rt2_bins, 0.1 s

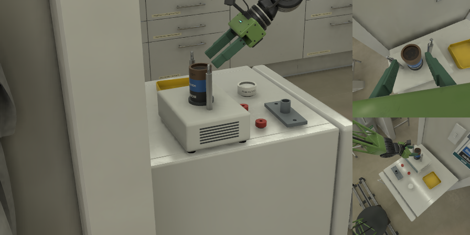R 962 -83 193, 72 -30 -62, -39 -92 0, 66. Base. Camera 1713 962 627, -47 -78 -42, -84 54 -4

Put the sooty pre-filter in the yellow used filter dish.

0 132 126 124 128 128 128 94 128 128 128
